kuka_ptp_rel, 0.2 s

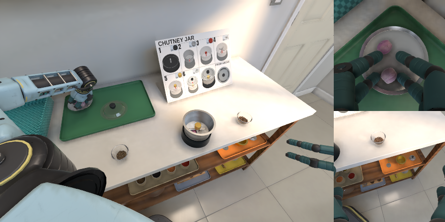R joints 17 59 -10 130 -115 66 -82, 500 -201 185, 63 44 -64, 57 -82 0, 112, tips 19 -79 123, 19 79 123, -19 79 123, -19 -79 123. L joints 87 96 -109 91 -127 74 15, 329 690 33, -8 58 -81, 99 13 0, 17, tips 19 16 131, 19 -17 131, -19 -22 131, -19 19 131. Torso joints 687. Base. Head 32 48. Camera 117 41 546, 56 36 -74, 54 -84 0

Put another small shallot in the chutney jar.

L: PTP_REL {A1 0.00, A2 0.05, A3 0.02, A4 0.04, A5 -0.01, A6 0.01, A7 -0.01}
L: GRIP(8.0)
L: SET_thumb({thumb_x 0.0, thumb_y -3.1, thumb_z 0.0})
L: SET_index({index_x 0.0, index_y 2.9, index_z 0.0})
L: SET_middle({middle_x 0.0, middle_y -2.5, middle_z 0.0})
L: SET_ring({ring_x 0.0, ring_y -2.5, ring_z 0.0})
